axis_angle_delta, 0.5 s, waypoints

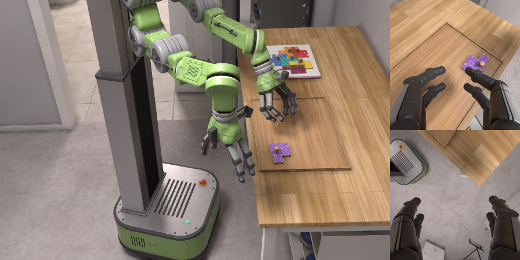R 426 -541 1068, 4 0 -100, 83 -56 3, 126, tips 18 -74 147, 18 74 147, -18 74 147, -18 -74 147. L 532 -210 997, 48 -33 -81, -56 -83 0, 37, tips 18 26 147, 18 -26 147, -18 -27 146, -18 26 146. Base. Camera 637 -1436 1923, -24 74 -63, 96 28 -4

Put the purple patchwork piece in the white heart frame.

right position: 0.0 0.0 0.0; rotation: 0.98 0.20 0.02 0.1
left position: 0.3 -10.4 -1.4; rotation: 0.00 -0.01 1.00 14.3; index: 0.0 0.0 0.0; middle: 0.0 0.0 0.0; ring: 0.0 0.0 0.0
base: 0.0 0.0 0.0
